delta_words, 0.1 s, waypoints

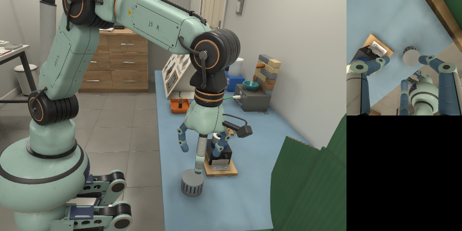R 81 334 384, 0 100 0, -95 0 -32, 72, tips 0 -44 147, 38 22 147, -38 22 147. Base. Camera 431, 2 50 86, 100 -4 0

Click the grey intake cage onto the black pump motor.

R left 13 down 28 near 18 tipaway 0 open 1t500499500i501501500m499500500 B500500500
